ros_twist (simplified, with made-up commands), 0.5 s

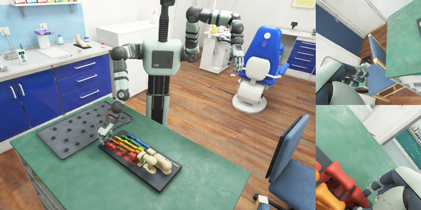R 618 -315 46, 5 -2 -100, 73 -68 5, 10, tips 13 23 104, 13 56 105, 5 37 57, -8 34 53. L 436 353 428, 0 0 -100, -100 0 0, 81, tips 13 10 103, 18 -89 104, 3 -89 105, -11 -90 102. Base. Camera 1403 -106 796, -84 6 -54, 4 100 5

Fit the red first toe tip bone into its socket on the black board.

right_twist: {linear: {x: -0.003, y: 0.000, z: 0.031}, angular: {x: 0.00, y: 0.00, z: -0.01}}
right_gripper: {position: 0.018}
right_thumb: {thumb_x: 0.000, thumb_y: -0.011, thumb_z: 0.000}
right_index: {index_x: 0.000, index_y: 0.010, index_z: 0.000}
right_middle: {middle_x: 0.000, middle_y: -0.001, middle_z: 0.005}
right_ring: {ring_x: 0.000, ring_y: -0.001, ring_z: 0.002}
left_twist: {linear: {x: 0.000, y: 0.000, z: 0.000}, angular: {x: 0.00, y: 0.00, z: 0.00}}
left_gripper: {position: 0.081}
left_thumb: {thumb_x: 0.000, thumb_y: 0.000, thumb_z: 0.000}
left_index: {index_x: 0.000, index_y: 0.000, index_z: 0.000}
left_middle: {middle_x: 0.000, middle_y: 0.000, middle_z: 0.000}
left_ring: {ring_x: 0.000, ring_y: 0.000, ring_z: 0.000}
cmd_vel: {linear: {x: 0.000, y: 0.000}, angular: {z: 0.000}}
